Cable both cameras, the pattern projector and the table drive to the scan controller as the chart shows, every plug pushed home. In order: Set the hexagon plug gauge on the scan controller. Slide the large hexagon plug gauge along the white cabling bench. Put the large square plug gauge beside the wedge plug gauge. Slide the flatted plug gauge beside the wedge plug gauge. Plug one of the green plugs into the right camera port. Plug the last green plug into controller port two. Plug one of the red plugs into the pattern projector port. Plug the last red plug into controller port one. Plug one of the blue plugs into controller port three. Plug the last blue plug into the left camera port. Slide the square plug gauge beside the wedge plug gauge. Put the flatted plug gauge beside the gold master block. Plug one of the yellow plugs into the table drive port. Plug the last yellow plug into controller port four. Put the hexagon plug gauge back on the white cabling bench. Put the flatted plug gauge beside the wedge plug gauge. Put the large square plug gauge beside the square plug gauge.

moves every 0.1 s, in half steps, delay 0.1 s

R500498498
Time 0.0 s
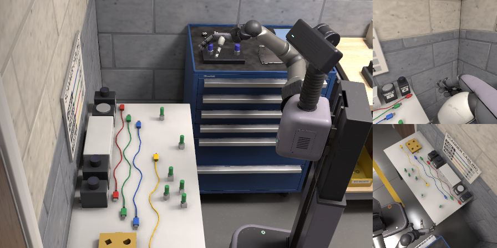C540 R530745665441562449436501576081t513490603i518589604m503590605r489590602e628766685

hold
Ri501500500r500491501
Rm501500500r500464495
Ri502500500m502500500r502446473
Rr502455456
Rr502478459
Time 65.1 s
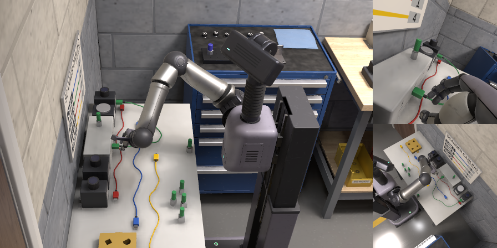C540 R450797571454588510506492599023t513523604i519559605m505559605r492534555e496721598

R535502387513508530500
R530506394513508528500
R523510411509506521500
R516512435506504513500
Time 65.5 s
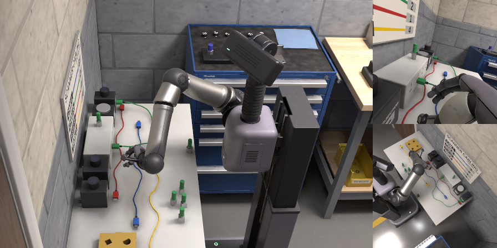C540 R456796551439577520514485598028t512519605i520560605m505560605r492534555e497725576

R509510464
R504504485
hold
hold
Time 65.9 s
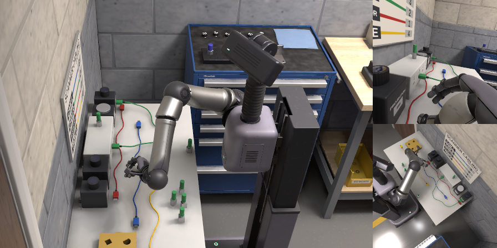C540 R458798542435572523517484597028t512519605i520560605m505560605r492534555e498730567

hold
hold
hold
R500500502
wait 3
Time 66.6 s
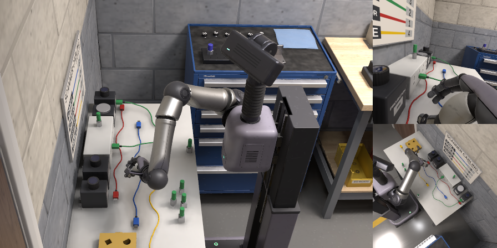C540 R458798542435572523517484597028t512519605i520560605m505560605r492534555e498730567

R479506497
R458516492
R440536489
R437554488
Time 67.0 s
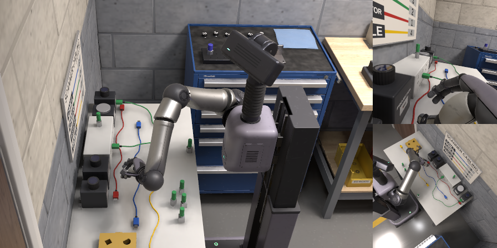C540 R453800542435573523517484597028t512519605i520560605m505560605r492534555e498732566

R450570490
R468576491e484574486
R485568494e484566499
R494552499
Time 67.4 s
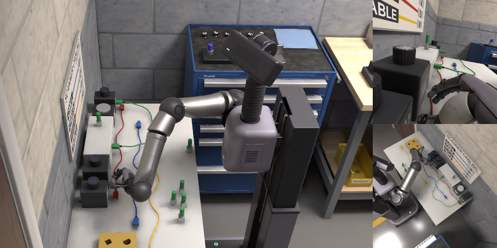C540 R444813540435573524517483597028t512519605i520560605m505560605r492534555e495744562

R498528500
R502512500
R508504501
R514504502
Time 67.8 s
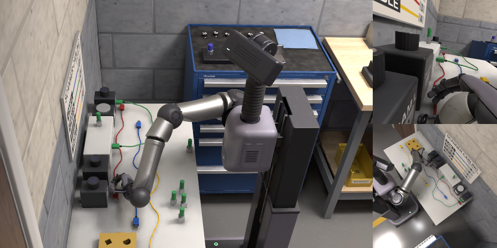C540 R444818540435572523517484597028t512519605i520560605m505560605r492534555e493750562

R520504501
R524502500
R518502501
hold
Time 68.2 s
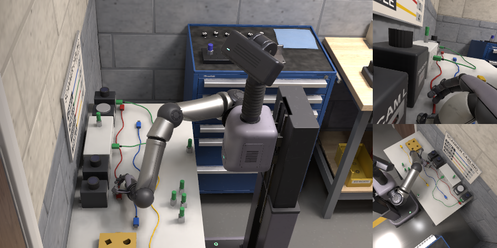C540 R447818540435572523517484597028t514519605i520560605m505560605r492534555e493750562

R502498500
R500494500500498500500t498499500
R500490500502486498500t498499500
R500488502503472495500t500499500
